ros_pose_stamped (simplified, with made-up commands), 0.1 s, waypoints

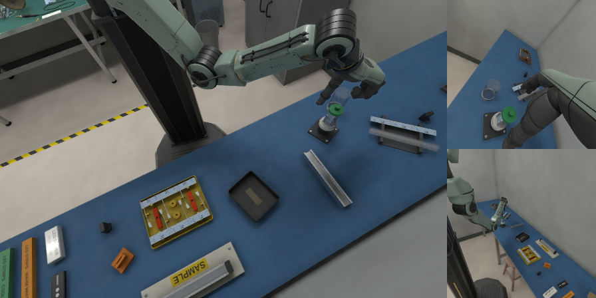R 387 592 196, -1 2 -100, 5 100 2, 115, tips 19 -13 147, 31 125 149, 8 125 150, -14 49 79. Camera 736 188 689, -48 2 -88, 22 97 -9
pose: {position: {x: 0.3874, y: 0.5917, z: 0.1956}, orientation: {x: -0.024, y: -1.000, z: -0.009, w: 0.003}}
gripper: {position: 0.1152}
thumb: {thumb_x: 0.0191, thumb_y: -0.0133, thumb_z: 0.1474}
index: {index_x: 0.0308, index_y: 0.1255, index_z: 0.1491}
middle: {middle_x: 0.0081, middle_y: 0.1250, middle_z: 0.1497}
ring: {ring_x: -0.0139, ring_y: 0.0487, ring_z: 0.0794}

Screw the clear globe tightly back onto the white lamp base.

pose: {position: {x: 0.3334, y: 0.6472, z: 0.1889}, orientation: {x: 0.152, y: -0.987, z: 0.048, w: -0.028}}
gripper: {position: 0.0850}
thumb: {thumb_x: 0.0191, thumb_y: 0.0047, thumb_z: 0.1486}
index: {index_x: 0.0306, index_y: 0.1053, index_z: 0.1502}
middle: {middle_x: 0.0081, middle_y: 0.1057, middle_z: 0.1497}
ring: {ring_x: -0.0138, ring_y: 0.0485, ring_z: 0.0790}
